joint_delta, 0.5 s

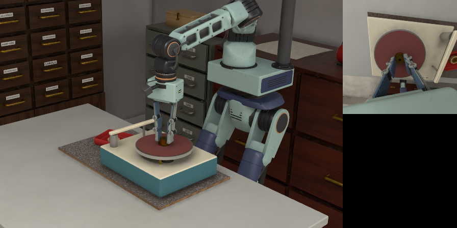R joints -46 66 -57 63 -128 -75 -24, 629 221 144, 0 -1 -100, 34 -94 1, 27. Torso joints 385. Base. Camera 1704 1394 828, -64 -68 -36, -73 68 2

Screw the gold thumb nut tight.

R497504491502510497576489 B500500500
